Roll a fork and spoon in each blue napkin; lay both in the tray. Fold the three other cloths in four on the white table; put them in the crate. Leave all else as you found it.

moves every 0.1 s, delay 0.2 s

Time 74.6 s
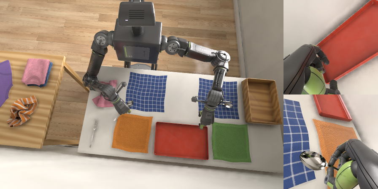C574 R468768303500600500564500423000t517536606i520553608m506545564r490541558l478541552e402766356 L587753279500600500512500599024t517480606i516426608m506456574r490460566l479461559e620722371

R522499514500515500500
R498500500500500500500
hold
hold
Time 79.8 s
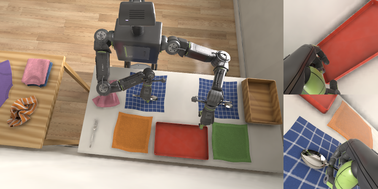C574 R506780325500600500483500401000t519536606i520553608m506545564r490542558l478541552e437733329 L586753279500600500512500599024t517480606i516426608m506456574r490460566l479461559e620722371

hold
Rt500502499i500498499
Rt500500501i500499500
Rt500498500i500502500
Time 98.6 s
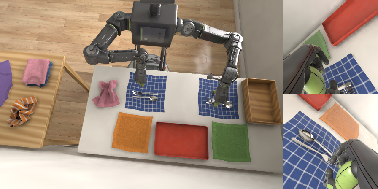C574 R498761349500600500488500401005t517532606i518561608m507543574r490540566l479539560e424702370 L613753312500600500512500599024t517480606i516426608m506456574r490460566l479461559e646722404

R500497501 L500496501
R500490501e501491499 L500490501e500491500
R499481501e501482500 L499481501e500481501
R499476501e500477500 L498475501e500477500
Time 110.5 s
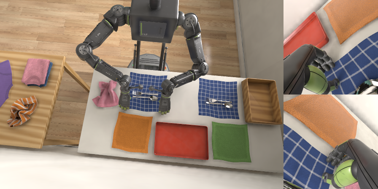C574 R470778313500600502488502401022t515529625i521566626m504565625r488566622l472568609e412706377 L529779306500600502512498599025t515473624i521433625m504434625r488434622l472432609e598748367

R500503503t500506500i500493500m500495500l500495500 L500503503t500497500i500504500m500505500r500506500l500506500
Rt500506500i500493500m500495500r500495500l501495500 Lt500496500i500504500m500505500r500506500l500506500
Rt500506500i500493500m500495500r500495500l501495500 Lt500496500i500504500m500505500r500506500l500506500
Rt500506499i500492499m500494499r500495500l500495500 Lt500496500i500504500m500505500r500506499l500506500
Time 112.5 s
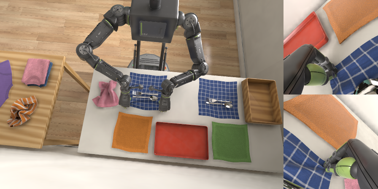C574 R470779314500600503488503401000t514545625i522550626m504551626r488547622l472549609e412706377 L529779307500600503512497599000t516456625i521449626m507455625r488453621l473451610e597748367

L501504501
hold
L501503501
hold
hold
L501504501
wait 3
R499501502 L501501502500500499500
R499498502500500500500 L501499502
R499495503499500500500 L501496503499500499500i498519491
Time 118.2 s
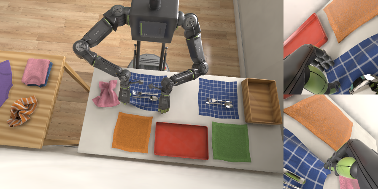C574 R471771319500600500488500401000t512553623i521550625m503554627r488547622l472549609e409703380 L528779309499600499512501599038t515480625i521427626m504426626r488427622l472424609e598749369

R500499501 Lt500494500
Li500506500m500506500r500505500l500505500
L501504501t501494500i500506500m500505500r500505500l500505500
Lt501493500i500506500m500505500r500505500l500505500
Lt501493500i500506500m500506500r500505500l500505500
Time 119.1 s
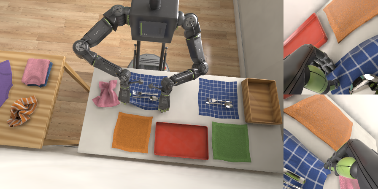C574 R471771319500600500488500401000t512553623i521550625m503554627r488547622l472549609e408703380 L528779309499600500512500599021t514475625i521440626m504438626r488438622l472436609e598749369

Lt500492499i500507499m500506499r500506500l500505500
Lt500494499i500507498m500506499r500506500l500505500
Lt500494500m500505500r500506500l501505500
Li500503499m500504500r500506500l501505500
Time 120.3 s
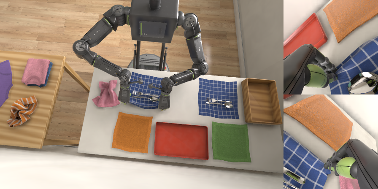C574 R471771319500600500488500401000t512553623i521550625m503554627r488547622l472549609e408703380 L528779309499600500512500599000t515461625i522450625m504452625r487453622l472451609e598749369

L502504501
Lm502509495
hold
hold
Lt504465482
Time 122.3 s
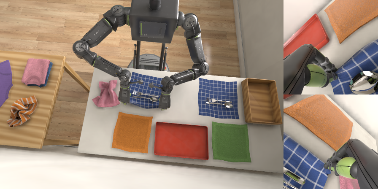C574 R471771319500600500488500401000t512553623i521550625m503554627r488547622l472549609e408703380 L529776310500600500512500599000t515460625i522450626m505452626r487453622l472451609e599748368

L501491506
L500494505500500500500
hold
hold
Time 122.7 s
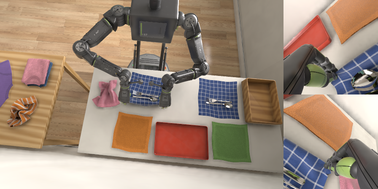C574 R471771319500600500488500401000t512553623i521550625m503554627r488547622l472549609e408703380 L529772312501600500512500599000t515460625i522450626m505452626r487453622l472451609e599747368

L501499501
hold
hold
L500499501
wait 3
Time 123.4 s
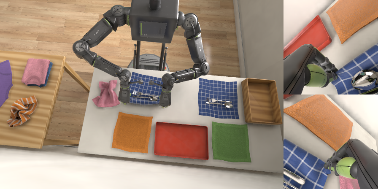C574 R471771319500600500488500401000t512553623i521550625m503554627r488547622l472549609e408703380 L529771312500600500512500599000t515460625i522450626m505452626r487453622l472451609e599747368

hold
R501498503 L500498503
R501497506499500500500 L501497506499500500500
R501495510497500501500 L501495510497500500500
R501495513497500501500 L502494512497500501500
R502495514497500500500 L502494513497500501500
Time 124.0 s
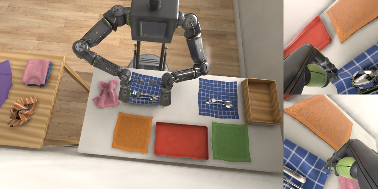C574 R471770321500600498488498401000t512553623i521550625m503554627r488547622l472549609e408703380 L530771314500600499512501599000t515460625i522450626m505452626r487453622l472451609e600748369

R502495513497500500500e496497503 L501495513497500500500
R502496513497500500500 L501495513497500500500
R501497514497500500500 L502496513497500501500
R501498514497500501500 L502497513497500501500
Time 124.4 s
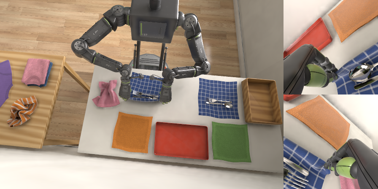C574 R472769326499600494488494401000t512553622i521550625m503554627r488547622l472549609e406703382 L530769319499600494512506599000t515460625i522450626m505452626r487453622l472451609e602749370

R502499514497500501500 L501498514497500500500
R502499514497500501500 L501499514497500500500
R501500514497500500500 L501499514496500500500e507500506
R501501513497499500500 L501501514497500500500
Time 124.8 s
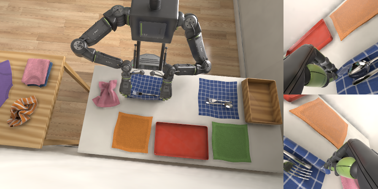C574 R472768332498599489488489401000t512553622i521550625m503554627r488547622l472549609e405704383 L531768325499599489512511599000t515460625i522450626m505452626r487453622l472451609e605750373

R501502514497500500500 L501502514497500500500
R502503514497500501500 L502503513497500500500
R502503513496500501500 L502503513497500500500
R502504513497500500500 L501504512497500501500
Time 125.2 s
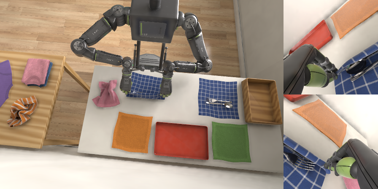C574 R473769336498599485488485402000t512553622i521550625m503554627r488547622l472549609e404706384 L531769329498599485512515598000t515460625i522450626m505452626r487453622l472451609e606751375

R501505512497500500500 L501505512497500501500
R501506511496500501500e500506499 L501506512496500500500
R501507511496500501500e503506498 L501507511496500500500
R501505509497500500500 L501506509
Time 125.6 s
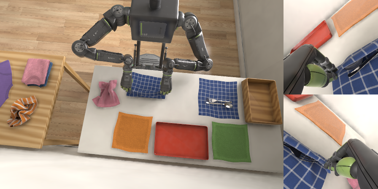C574 R473771341497598480488480403000t512553622i521550625m503554627r488547622l472549609e404709384 L532771334498598480511520597000t515460625i522450626m505452626r487453622l472451609e609753379

R501503507 L501503506498500500500
R500502504 L500501504
hold
hold
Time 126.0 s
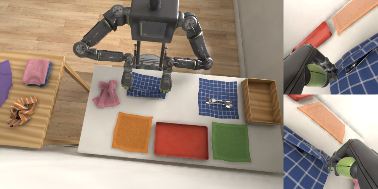C574 R474774344497597477489477403000t512553622i521550625m503554627r488547622l472549609e405711384 L533774337498597476511524596000t515460625i522450626m505452626r487453622l472451609e610754382

hold
R500499501499500500500
hold
hold
hold
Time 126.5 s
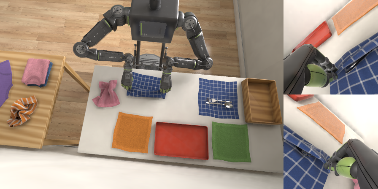C574 R474774344497597476489476404000t512553622i521550625m503554627r488547622l472549609e405712384 L532774337498597476511524596000t515460625i522450626m505452626r487453622l472451609e610754382

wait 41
R501500502 L501501502
R501502502501500500500 L501502502
R501503503 L500504503501501500500
R500504504501500500500 L500505504
R500505505501500500500 L501505504502500500500
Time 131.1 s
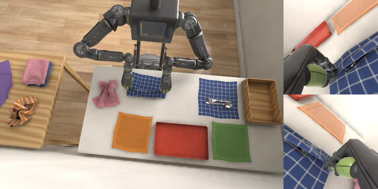C574 R474774344497597477489476403000t512553622i521550625m503554627r488547622l472549609e405712384 L533774337497597476511524596000t516460625i522450626m505452626r488453622l472451609e611755383

R500505504501500500500 L501504504
R501503503 L500503503
R501502503501500500500 L500503503501500500500
hold
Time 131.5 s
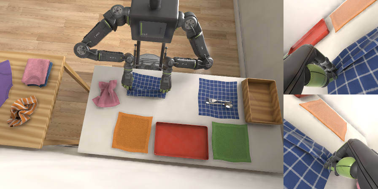C574 R474777346497598478489478403000t512553622i521550625m503554627r488547622l472549609e405714384 L533777339497598479512521597000t516460625i522450626m505452626r487453622l472451609e611755384

hold
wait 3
Rt506516491i499490495m501495496r499505500l499504501 Lt503475488i498512494m500503496r499495500l499496501
Rt503491501i500507500m500504497r499512500l498511501 Lt501496496i499494500m499490500r499483502l498489501
Rt503474503i500516501m500512499r499523502l500521500 Lt499514499i499484500m499482500r500482500l500481500
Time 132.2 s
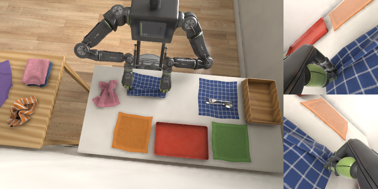C574 R474778346497598479489479403000t512553622i521550625m503554627r488547622l472549609e405714384 L533778339497598480512520597000t516460625i522450626m505452626r487453622l472451609e611755384

Rt504476503i500516501r500516501 Lt499518500i499483499r500482500l500484500
Rt504480502i500511500m501511500r501508499l502510499 Lt499519501i499486499m500487500r501491499l501491499
Rt501490500i500507500r501504498l501504499 Lt500508501i499494500m500494500l501494499
Lt500502500
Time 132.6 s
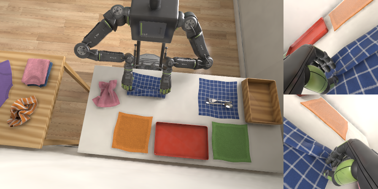C574 R474778346497598479489479403018t515532625i521564626m503565626r487567623l472569610e405714384 L533778339498598480512521597023t515472624i522434625m504435625r487432622l471432610e611755384

Rm500501500 Lt500499500
Li500501500
hold
hold
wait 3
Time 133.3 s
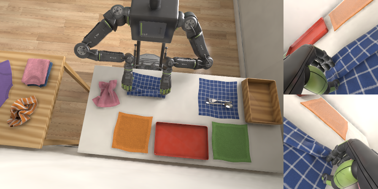C574 R474777346497598479489479403029t515525625i521569626m504570625r488570621l472572609e405714384 L533778339497598480512521597030t515476624i521431625m504430625r488430622l472428609e611755384

R500496502 L500496502
R500492503 L500491503
R500486504500501499500 L501486504
R500482504501501499500 L501482504501500500500
R500480504502500500500e499485499 L500480504502500500500
R500480504503500500500 L500480504503500500500
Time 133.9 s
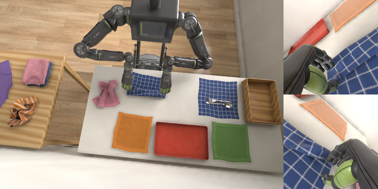C574 R474774348498598479488479403029t515525625i521569626m504570625r488570621l472572609e404712385 L533774340497598480512520597030t515476624i521431625m504430625r488430622l472428609e610755383

R501481504503500500500 L501481504503500500500e495493487
R501481504503500500500 L501480504503500500500
R500483504503500500500 L500483504
R500487503 L500488503501500499500
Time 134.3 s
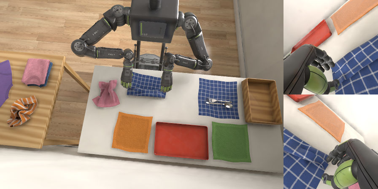C574 R474767349498598483488483402029t515525625i521569626m504570625r488570621l472572609e404707385 L533767342497599483512517598030t515476624i521431625m504430625r488430622l472428609e608753379

R500493501 L500493502501500499500
hold
hold
R500499501
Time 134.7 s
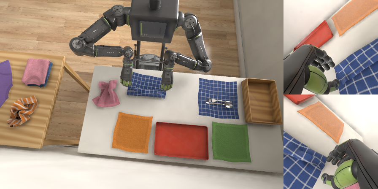C574 R474761350498599486488485402029t515525625i521569626m504570625r488570621l472572609e403704385 L533761343498599486512514598030t515476624i521431625m504430625r488430622l472428609e606752375

hold
hold
hold
L499500501
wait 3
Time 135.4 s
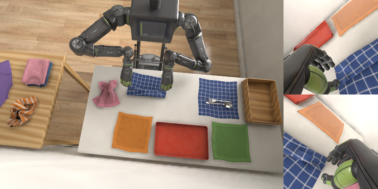C574 R474761350498599485488485402029t515525625i521569626m504570625r488570621l472572609e403704385 L533762343498599486512514598030t515476624i521431625m504430625r488430622l472428609e606752375

B497502500
B488509500
B476518500
R504497504500500500500 B465526500
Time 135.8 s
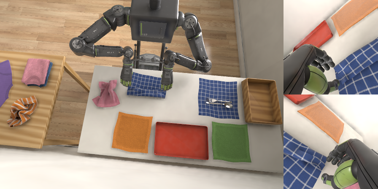C574 R475762350498599486487486402029t515525625i521569626m504570625r488570621l472572609e403704385 L533762343499599486512514598030t515476624i521431625m504430625r488430622l472428609e606752376

B460529500
B462528500
B471521500
B485511500
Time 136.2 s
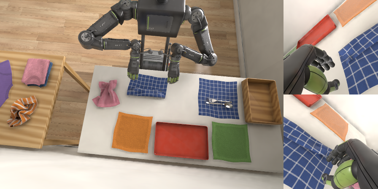C574 R488761365499599486488486402029t515525625i521569626m504570625r488570621l472572609e415704397 L547761358498599485512515598030t515476624i521431625m504430625r488430622l472428609e617752388

hold
hold
hold
hold
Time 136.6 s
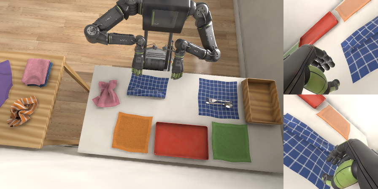C574 R493761369499599486487486402029t515525625i521569626m504570625r488570621l472572609e421704405 L551761362498599486512514598030t515476624i521431625m504430625r488430622l472428609e624752395

hold
hold
R500499501
hold
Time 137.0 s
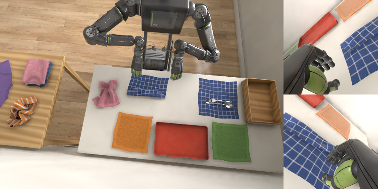C574 R493761369499599486488486402029t515525625i521569626m504570625r488570621l472572609e421704404 L551761362498599486512514598030t515476624i521431625m504430625r488430622l472428609e624752395

L500499500
L500499501
R502499497501500500500t500488500i500512500m500512500r500512500l500511500 L504498500
R504499491502500500500t500487500i500513500l501511500 L509497498501500500500
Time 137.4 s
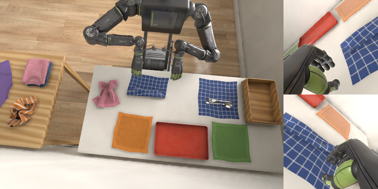C574 R492762369499599486487486402029t515525625i521569626m504570625r488570621l472572609e421704404 L551762362498599486512514598030t515476624i521431625m504430625r488430622l472428609e624752395

R507500483503500500500m500510500r500510500 L517495495502500500500
R510500475505500499500l500504500 L524493492502500500500
R511501471506500499500 L527491491502500500500
R511500471506499500500e514494487 L527491492503500500500
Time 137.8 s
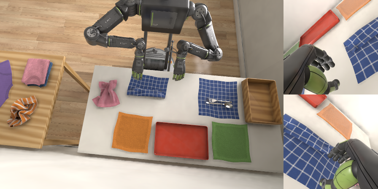C574 R494762364499599490487490401054t515513625i521581626m504582625r488582621l473582609e422703403 L556760360499599488512512598030t515476624i521431625m504430625r488430622l472428609e628750396

R511501471506499500500e514495487 L527491492503500500500
R511501471506500499500e515498487 L528491491502500499500
R510501471507500499500e517500486 L528492491502500499500
R510502471507500499500e517500487 L527492491503500499500
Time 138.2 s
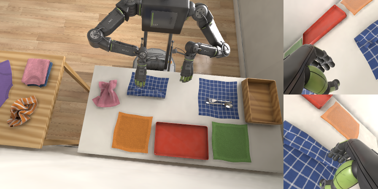C574 R499763351500600500488500401055t515512625i521582626m504582625r488583621l472584609e428701397 L568757356499600492512508599030t515476624i521431625m504430625r488430622l472428609e638744400

R510506472506500499500e519501487 L527491491503500500500
R508512475505500500500 L527491491502500500500
R505519482503500500500 L527491492502500500500
R502525490 L526491492503500500500
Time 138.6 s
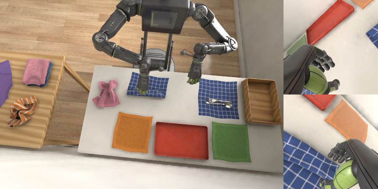C574 R503765338501599511488511401055t515512625i521582626m504582625r488583621l472584609e436701392 L580754351499600496512504599030t515476624i521431625m504430625r488430622l472428609e648736405

R500525496 L523492493
R499520499 L517494494501500499500
R499512500 L510496497501499499500
hold
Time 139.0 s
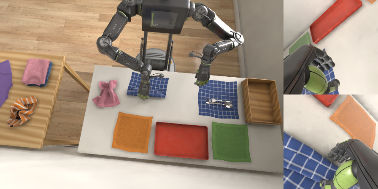C574 R504775334501599513488513402055t515512625i521582626m504582625r488583621l472584609e440707389 L590751348499600499512501599030t515476624i521431625m504430625r488430622l472428609e655729411

L500498501500500500500
L499499501
hold
hold
hold
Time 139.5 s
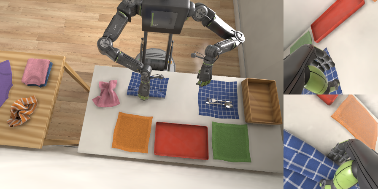C574 R504777334501599512488512401055t515512625i521582626m504582625r488583621l472584609e441709389 L592750347500600500512500599030t515476624i521431625m504430625r488430622l472428609e656728412

R498499501 L498499502
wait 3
R499499502501500500500t500505500i500496500m500496500r500497500l500497500
Rt500513500i500488500m500488500r500488500l500488500
R500499502502500499500m500488500r500488500l500488500
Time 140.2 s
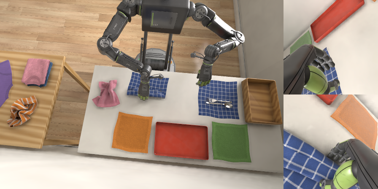C574 R504777334501599512488512401055t515512625i521582626m504582625r488583621l472584609e440709389 L592750347500600500512500599030t515476624i521431625m504430625r488430622l472428609e655728412

R500500501502500499500t500511500i500487500m500488500r500488500l500489500
R500500501502500500500t500503500i500493500m500495500r500495500l500495500
R499500502502500500500t500503500i500495500m500495500r500495500l500495500
R499499502502500500500t500502499i500497499m500499499r500492500l500492500
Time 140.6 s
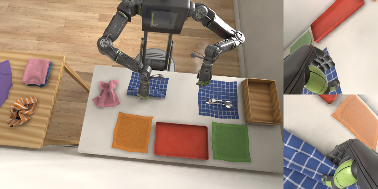C574 R504778334502599515488515402027t515526625i521567626m504568626r488569622l472570609e441709389 L592750347500600500512500599030t515476624i521431625m504430625r488430622l472428609e655728412

R499499502t500509498i500493498m500497499r500491500
R500499502502500500500t501516496i499491498m500496499l500494500
R500500502502500499500t501517496i499492498m500495499
R499501502502500499500r500496499
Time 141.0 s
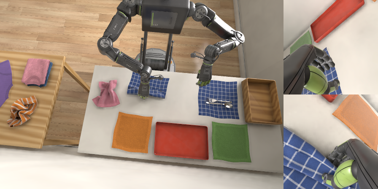C574 R504778334502598517488517402022t515527624i521562625m504565625r487563622l472563609e441709389 L592750347500600500512500599030t515476624i521431625m504430625r488430622l472428609e655728412

R499502502t500504499r500496499l501498500
R499502502501500500500t500501500i500498500m500499500r500495499
Rt500495502i500501501m500501501l500498500
Rt500493502i501503501l500498500
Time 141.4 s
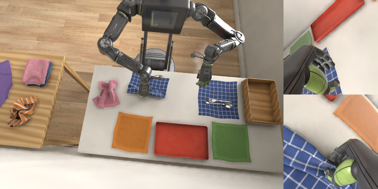C574 R504777335503598520488520403005t516539622i520557624m504561624r487560622l472560609e441709389 L592750347500600500512500599030t515476624i521431625m504430625r488430622l472428609e655728412

Ri501502501r500497500
Rm500500501l500498500
hold
hold
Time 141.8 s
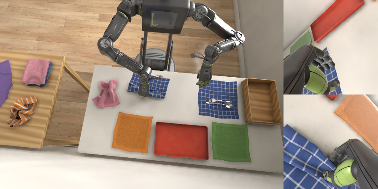C574 R504778335502598521488521403013t515532624i521559625m504561625r487556621l472557609e441709389 L592750347500600500512500599030t515476624i521431625m504430625r488430622l472428609e655728412

R499499500505500499500m500499500r500499500
R499499499511500499500t500505499i499497499m500498499
R499499499513501499500t500510497i499494498m500497498e510497495
R499500500512500499500t501516495i499492497m500496498
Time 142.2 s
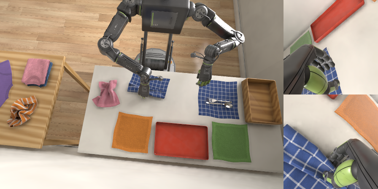C574 R504778335503596528489528405012t515532624i521558625m504560625r487555622l472556609e443709388 L592750347500600500512500599030t515476624i521431625m504430625r488430622l472428609e655728412

R499500499512500499500t501514496i500493498
R499500500512500498500
R499500500507500499500m500498500r500498500l500499500
Rt501512496i499492497m500497500
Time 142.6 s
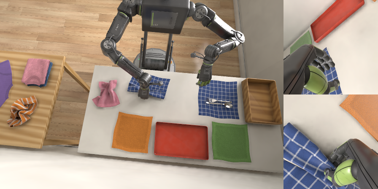C574 R504778335506589545489545412004t515538623i521556625m504557624r487555622l472556609e447709386 L592750347500600500512500599030t515476624i521431625m504430625r488430622l472428609e655728412

Ri499491497r501497500l500498500
Rt502513496
Rm501497499
Ri500491497r500497499l500499500
